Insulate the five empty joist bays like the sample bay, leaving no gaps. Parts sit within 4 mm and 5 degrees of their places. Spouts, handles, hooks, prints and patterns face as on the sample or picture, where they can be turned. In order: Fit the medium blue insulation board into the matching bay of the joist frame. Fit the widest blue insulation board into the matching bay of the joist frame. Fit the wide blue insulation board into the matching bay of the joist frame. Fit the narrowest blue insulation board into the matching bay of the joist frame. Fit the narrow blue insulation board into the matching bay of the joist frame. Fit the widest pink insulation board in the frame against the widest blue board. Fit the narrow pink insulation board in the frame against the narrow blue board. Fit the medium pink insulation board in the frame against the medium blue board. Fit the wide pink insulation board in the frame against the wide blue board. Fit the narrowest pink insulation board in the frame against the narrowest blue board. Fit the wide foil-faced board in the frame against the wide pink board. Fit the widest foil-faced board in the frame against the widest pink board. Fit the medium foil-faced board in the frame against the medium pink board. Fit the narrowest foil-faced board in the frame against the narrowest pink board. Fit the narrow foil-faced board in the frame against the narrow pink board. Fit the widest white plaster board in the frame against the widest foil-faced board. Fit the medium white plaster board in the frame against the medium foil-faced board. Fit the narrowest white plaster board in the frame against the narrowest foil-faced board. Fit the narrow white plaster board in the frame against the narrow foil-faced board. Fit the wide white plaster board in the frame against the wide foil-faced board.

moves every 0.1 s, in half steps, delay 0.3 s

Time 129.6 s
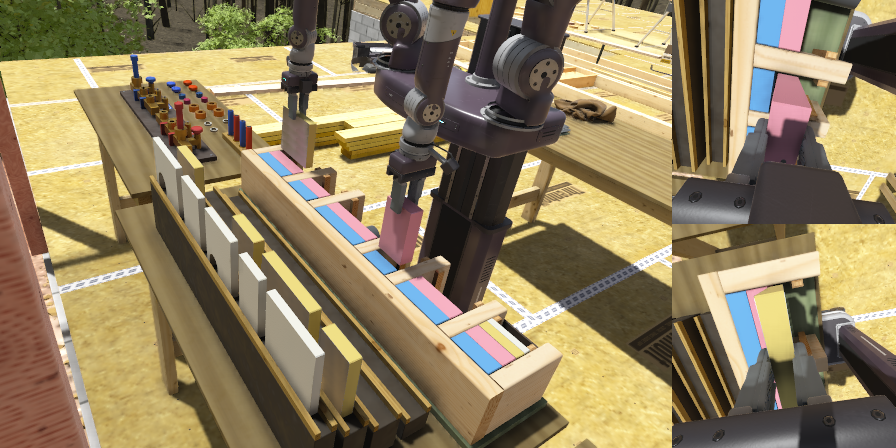C534 R486638597499600500584501554023e498513592 L554639479501600500584499554035e565513482

R500552496 L500552496e455548487
R498562494 L498562496
R498564494 L498568496
R498564496 L498570496
R500564496 L502568496
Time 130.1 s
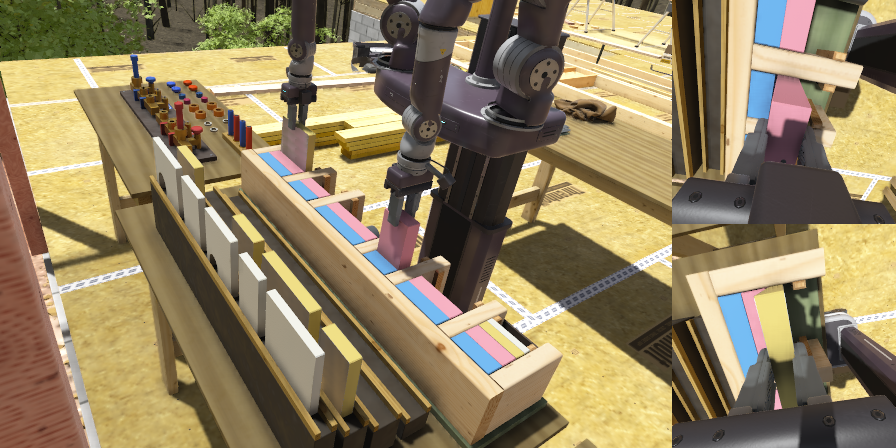C534 R486648597499600500584501554023e494521593 L554648478500600500584500554035e558521479

R502558498 L504562498
R504550498 L502554498
R504538498 L502540498
R504524498 L502526498
R504510498
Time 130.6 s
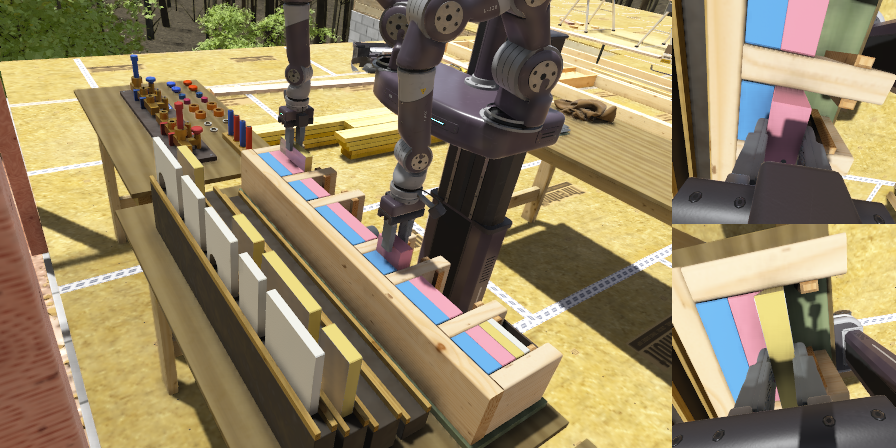C534 R485665596499600500584501554023e488538595 L553665478500600500584500554035e550538477

hold
hold
L502498500500500500500
hold
hold
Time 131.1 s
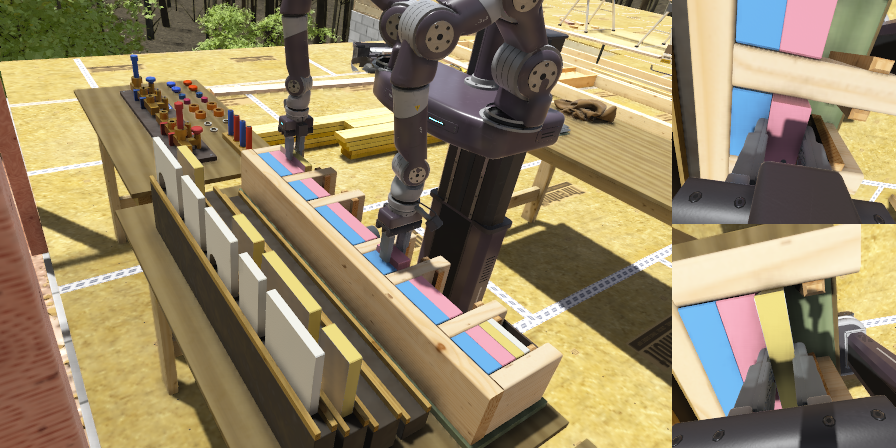C534 R485671596498600501584501554023e486543596 L553671478500600500584500554035e548544476

hold
R502498500500500500512 L504500498500500500513
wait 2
L502498500
R502498498
R507484491 L502484500
